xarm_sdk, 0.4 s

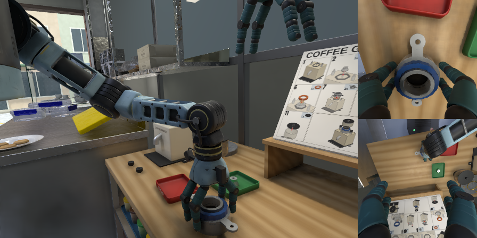R 564 -79 389, 0 0 -100, 0 100 0, 112, tips 19 -66 131, 19 66 131, -19 66 131, -19 -66 131. L 459 -17 27, 0 0 -100, 99 16 0, 82, tips 19 49 131, 19 -49 132, -19 -50 131, -19 50 131. Base. Camera 256 -387 324, 35 92 -18, 93 -36 -6
right.set_servo_cartesian([564.3, -79.5, 388.9, -180.0, -0.1, -180.0])
right.set_gripper_position(850)
right.move_thumb(18.6, -65.8, 131.2)
right.move_index(18.6, 65.7, 131.2)
right.move_middle(-18.6, 65.7, 131.2)
right.move_ring(-18.6, -65.7, 131.2)
left.set_servo_cartesian([458.5, -17.0, 26.6, -180.0, -0.1, 99.1])
left.set_gripper_position(623)
left.move_thumb(19.1, 49.2, 131.2)
left.move_index(18.6, -48.8, 131.6)
left.move_middle(-18.6, -49.7, 131.4)
left.move_ring(-18.6, 49.9, 131.4)
base.move(0.0, 0.0, 0.0)

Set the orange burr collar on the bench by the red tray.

right.set_servo_cartesian([564.4, -79.6, 388.9, -179.9, -0.1, -180.0])
left.set_servo_cartesian([455.6, -8.8, 87.9, -180.0, 0.0, 99.1])
left.set_gripper_position(628)
left.move_thumb(19.1, 49.6, 131.2)
left.move_index(18.6, -49.2, 131.5)
left.move_middle(-18.6, -49.9, 131.4)
base.move(-0.1, 0.0, 0.0)
